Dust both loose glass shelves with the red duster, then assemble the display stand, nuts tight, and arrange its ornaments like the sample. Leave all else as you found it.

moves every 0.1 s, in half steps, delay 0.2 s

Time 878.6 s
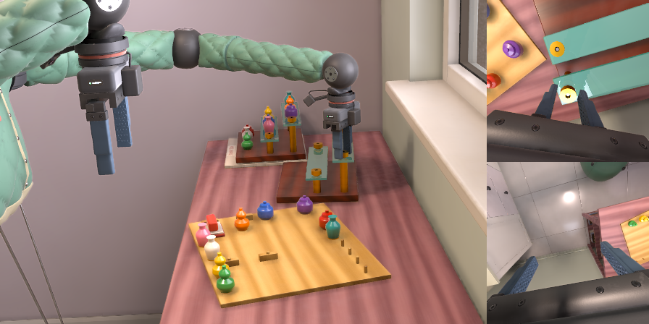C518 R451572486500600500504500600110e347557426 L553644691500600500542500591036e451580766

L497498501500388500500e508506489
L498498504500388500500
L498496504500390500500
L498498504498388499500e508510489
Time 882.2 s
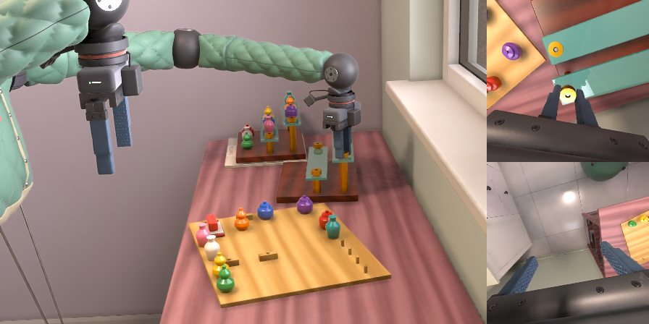C518 R451571486500600500504500600110e347557426 L553644691500600500576500564025e451579766

L497498501500612500500
L497498501500612500500
L497498501500612500500e508500489
L496498503500610500500
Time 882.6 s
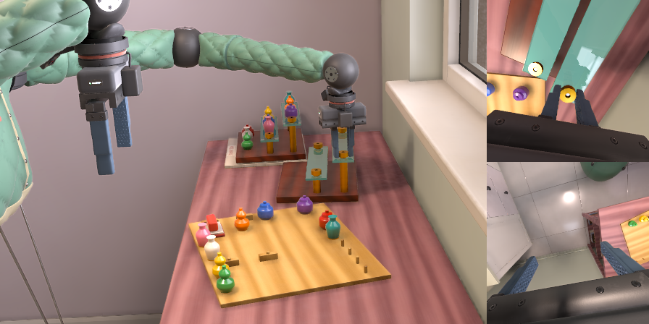C518 R451572486500600500504500600110e347558426 L553644691500600500599500488025e451579766

L496498503500610500500e507496490
L496498503500608500500
L497498501500612500500
L497498501500612500500e508502489
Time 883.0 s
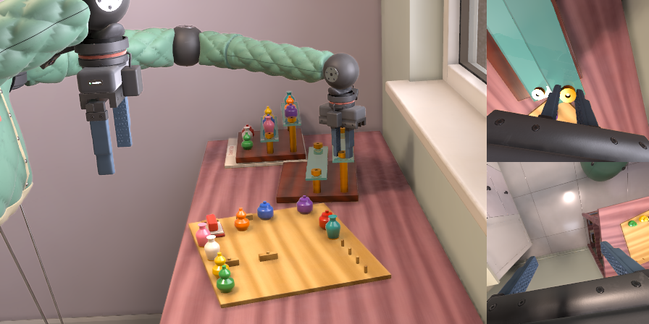C518 R451572486500600500504500600110e347558426 L553644691500600500560500420025e452577766

L497498501500610500500
L496498503500610500500
L496498503498606499500e507502490
L496498503498568499500
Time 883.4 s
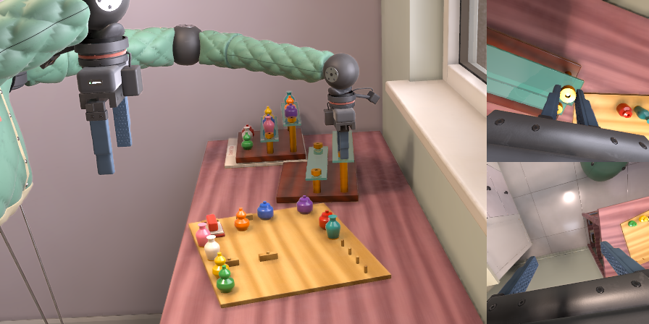C518 R451572486500600500504500600110e347558426 L553644691500600500472500404025e452577766

hold
hold
L497498501500500500500
L497498501500500500511
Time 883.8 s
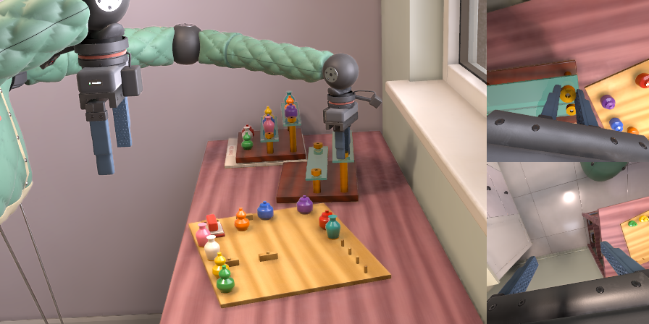C518 R451572486500600500504500600110e347557426 L553644691500600500454500411025e452577766

hold
hold
hold
L499496502500492500500
L498496504500456500500
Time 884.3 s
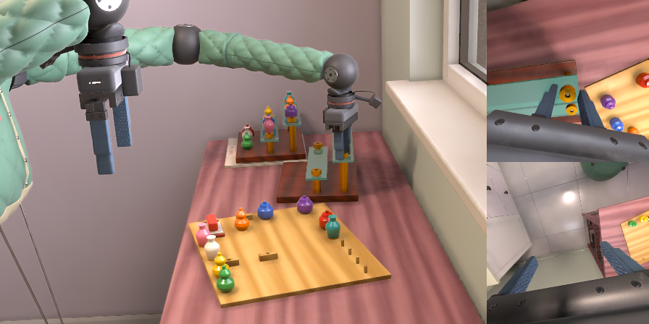C518 R451572486500600500504500600110e347557426 L553645690500600500454500411036e452577766

L498496504500416500500e508508489
L498498504500396500500
L497498501500394500500e508506489
L497498501500394500500
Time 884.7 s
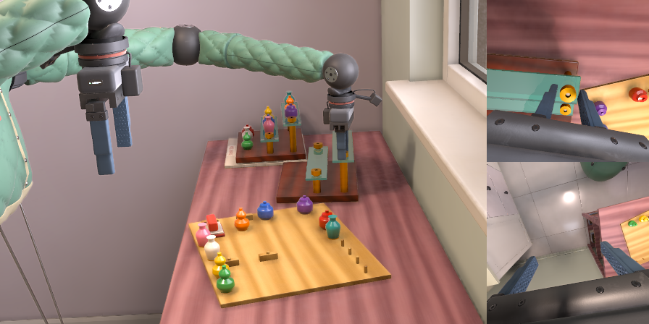C518 R451572486500600500504500600110e347557426 L553644691500600500493500400036e452577766

L499496502500394500500e508506489
L499496502500392500500
L497496501500394500500e508506489
L497498501500396500500
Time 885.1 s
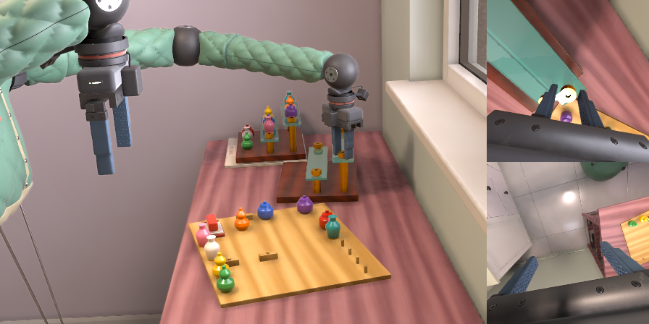C518 R451572486500600500504500600110e347557426 L553644691500600500573500432036e452578766

L498498504500394500500
L498498504500392500500e508508489
L497498501500394500500
L497496501500396500500
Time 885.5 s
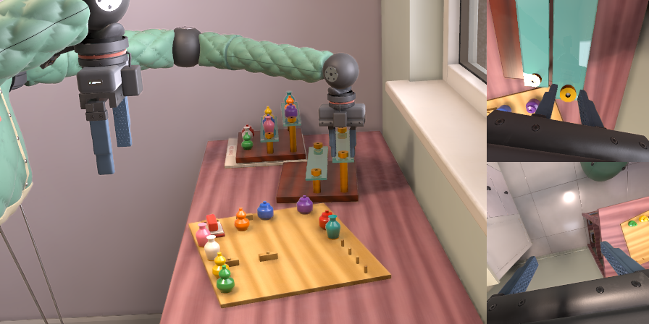C518 R451572486500600500504500600110e347557426 L553644691500600500600500494036e451579766

L497498501500394500500e508506489
L499496502500394500500
L499496502500394500500
L497498501500396500500e506512489
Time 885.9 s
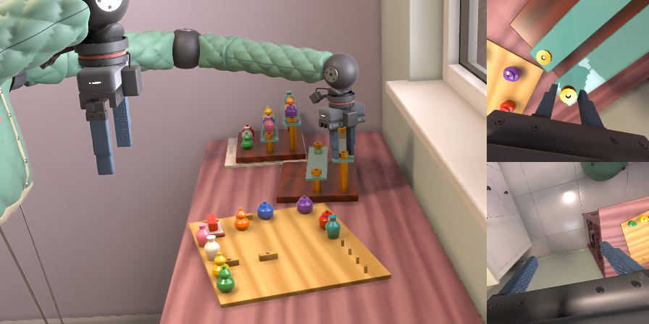C518 R451572486500600500504500600110e347558426 L553644691500600500575500566036e451579766

L498498504498394499500
L498498504500394500500e508506489
L496498503500392500500
L498496499500394500500
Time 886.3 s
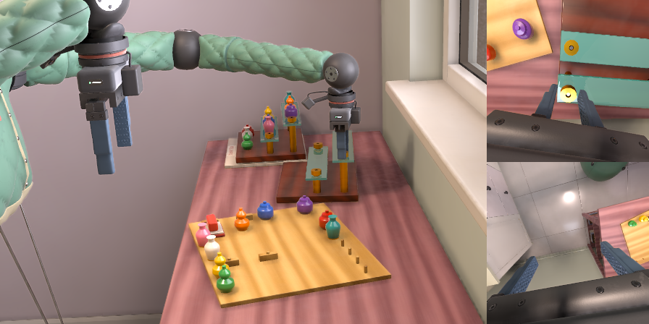C518 R451572486500600500504500600110e347557426 L553644691500600500507500600036e451581766

L499498502500396500500e509510487
L499498502500392500500
L498496504500392500500e508506489
L496498503500396500500
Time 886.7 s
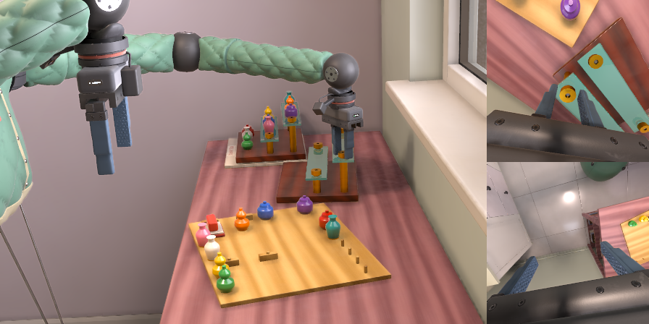C518 R451572486500600500504500600110e347557426 L553644690500600500427500568036e451582766

L497496501501394498500e508506489
L497498501500394500500
L499496502498400499500
L499498502498438499500
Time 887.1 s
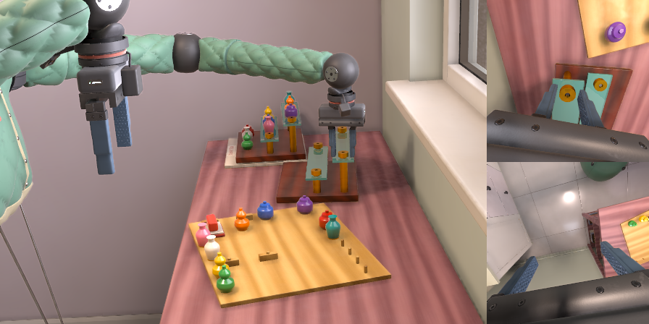C518 R451572486500600500504500600110e347557426 L553644690500600501400500507036e451583766

hold
L496498503500496500500
hold
hold
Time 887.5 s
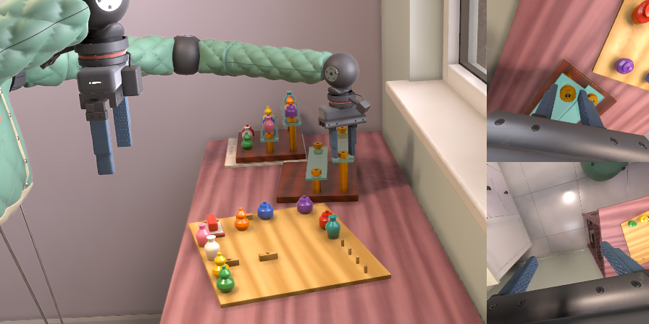C518 R451572486500600500504500600110e347557426 L553644691500600500405500469036e451584766

L499498502500500500471
hold
hold
hold
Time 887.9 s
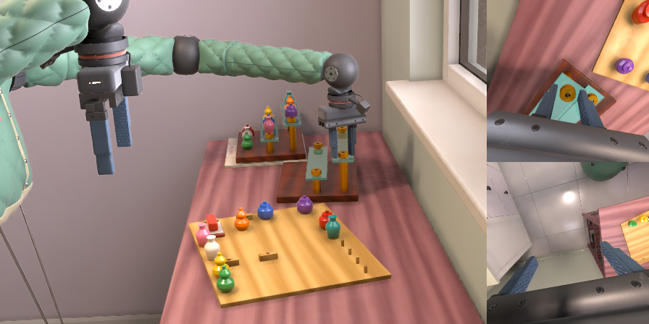C518 R451572486500600500504500600110e347557426 L553644691500600500405500469026e451584766

L497496501500508500500
L497496501500546500500e511494488
L497498501500586500500
L497498501500606500500
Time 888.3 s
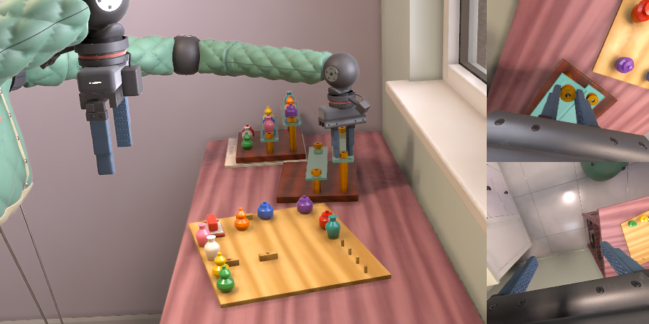C518 R451572486500600500504500600110e347557426 L553644691500600500402500482025e451583766

L497498501500610500500e507496490
L497498501500612500500
L497498501500610500500
L497498501500610500500e507498490
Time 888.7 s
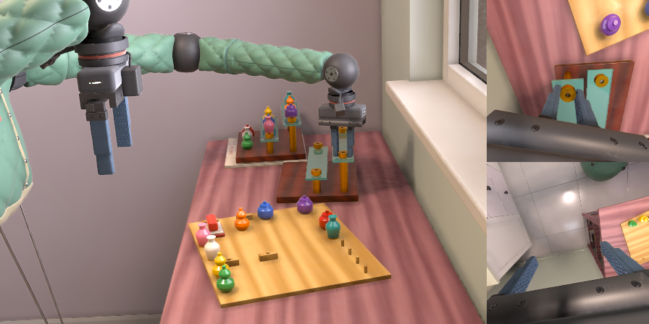C518 R451572486500600500504500600110e347557426 L553644691500600500418500558025e451582766

L497498501500610500500
L496498503500612500500
L496498503500608500500e507498490
L496498503500610500500
